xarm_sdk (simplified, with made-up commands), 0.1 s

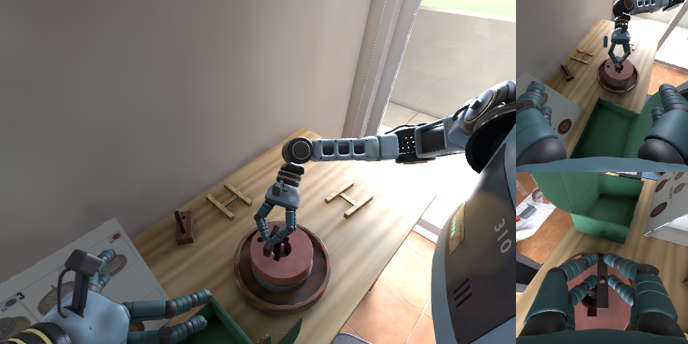R 415 -86 172, -1 77 -64, 100 2 0, 5, tips 19 -12 130, 19 10 129, -19 15 130, -19 -13 130. L 478 178 373, 5 -79 -61, -100 -6 1, 112, tips 19 81 122, 19 -81 122, -19 -81 122, -19 81 122. Base. Camera 264 261 737, 34 -65 -68, -90 -43 -3
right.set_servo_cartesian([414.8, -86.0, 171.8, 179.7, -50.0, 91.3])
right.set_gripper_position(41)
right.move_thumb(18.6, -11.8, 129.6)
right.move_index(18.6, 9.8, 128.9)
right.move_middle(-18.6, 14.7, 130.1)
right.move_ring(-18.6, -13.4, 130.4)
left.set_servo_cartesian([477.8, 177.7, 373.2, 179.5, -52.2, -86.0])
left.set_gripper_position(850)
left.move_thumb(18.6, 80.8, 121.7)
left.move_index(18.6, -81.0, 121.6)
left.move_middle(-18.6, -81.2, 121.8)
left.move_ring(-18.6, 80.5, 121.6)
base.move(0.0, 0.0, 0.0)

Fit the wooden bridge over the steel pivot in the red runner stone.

right.set_servo_cartesian([402.0, -95.5, 170.3, 179.8, -50.0, 90.7])
right.set_gripper_position(3)
right.move_thumb(18.6, -5.3, 126.8)
right.move_index(18.6, 0.5, 124.2)
right.move_middle(-18.6, 0.2, 124.2)
right.move_ring(-18.6, 1.1, 124.4)
left.set_servo_cartesian([477.7, 177.5, 373.3, 179.6, -52.2, -86.0])
left.move_thumb(18.6, 80.9, 121.6)
left.move_index(18.6, -80.4, 121.9)
left.move_middle(-18.6, -80.4, 121.6)
left.move_ring(-18.6, 80.6, 121.5)
